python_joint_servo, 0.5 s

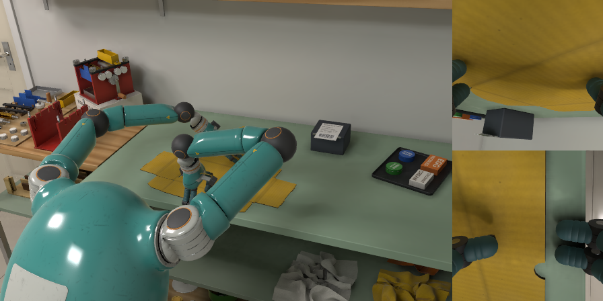R joints 136 53 -89 125 -91 79 102, 433 -38 6, 27 0 -96, -96 0 -27, 45, tips 0 -32 130, 12 29 130, -12 29 130. L joints 121 52 -84 74 -78 43 90, 719 17 22, 42 -53 -74, 74 67 -6, 106, tips 0 62 146, 12 -61 147, -12 -61 147. Torso joints 329. Base. Camera -652 -838 942, 73 47 -49, 51 -86 -7
right.servo_j([2.380, 0.924, -1.549, 2.186, -1.583, 1.383, 1.779])
right.gripper.move(0.045)
right.move_thumb(0.000, -0.032, 0.130)
right.move_index(0.012, 0.029, 0.130)
right.move_middle(-0.012, 0.029, 0.130)
left.servo_j([2.105, 0.901, -1.470, 1.285, -1.357, 0.750, 1.575])
left.gripper.move(0.106)
left.move_thumb(0.000, 0.062, 0.146)
left.move_index(0.012, -0.061, 0.147)
left.move_middle(-0.012, -0.061, 0.147)
torso.move(0.329)
base.move(0.000, 0.000, 0.000)

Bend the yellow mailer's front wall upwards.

right.servo_j([2.381, 0.924, -1.570, 2.145, -1.591, 1.367, 1.740])
right.gripper.move(0.050)
right.move_index(0.012, 0.034, 0.133)
right.move_middle(-0.012, 0.035, 0.133)
left.servo_j([2.090, 0.889, -1.463, 1.259, -1.335, 0.760, 1.547])
left.gripper.move(0.105)
left.move_index(0.012, -0.060, 0.147)
left.move_middle(-0.012, -0.060, 0.147)
torso.move(0.328)
